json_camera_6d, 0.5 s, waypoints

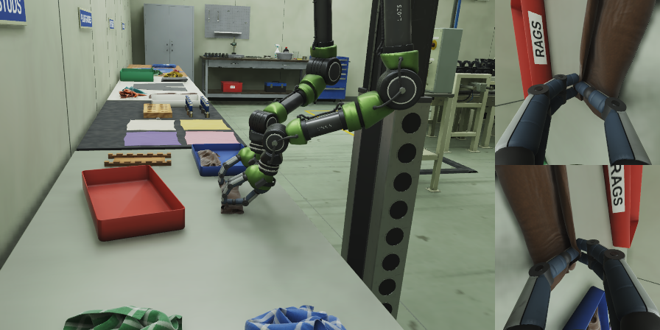R -80 53 1437, -78 62 -3, -60 -76 -25, 0, tips 0 -5 146, 12 5 147, -12 5 147. L -58 102 1274, -81 55 21, 59 74 34, 0, tips 0 5 146, 12 -6 147, -12 -6 147. Base. Camera 1316, 4 -96 -29
{"right": {"position": [-0.080, 0.053, 1.437], "rotation": [0.174, 0.175, -0.969, -0.599, -0.762, -0.245], "gripper": 0.000, "thumb": [0.000, -0.005, 0.146], "index": [0.012, 0.005, 0.147], "middle": [-0.012, 0.005, 0.147]}, "left": {"position": [-0.058, 0.102, 1.274], "rotation": [-0.030, -0.394, 0.919, 0.589, 0.735, 0.335], "gripper": 0.000, "thumb": [0.000, 0.005, 0.146], "index": [0.012, -0.006, 0.147], "middle": [-0.012, -0.006, 0.147]}, "base": [0.000, 0.000, 0.000]}

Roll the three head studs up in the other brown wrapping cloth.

{"right": {"position": [-0.066, 0.055, 1.439], "rotation": [0.173, 0.176, -0.969, -0.599, -0.762, -0.245], "gripper": 0.000, "thumb": [0.000, 0.019, 0.132], "index": [0.012, -0.015, 0.138], "middle": [-0.012, -0.013, 0.137]}, "left": {"position": [-0.044, 0.104, 1.277], "rotation": [-0.030, -0.394, 0.919, 0.590, 0.735, 0.334], "gripper": 0.001, "thumb": [0.000, -0.019, 0.132], "index": [0.012, 0.012, 0.137], "middle": [-0.012, 0.013, 0.137]}, "base": [0.000, 0.000, 0.000]}
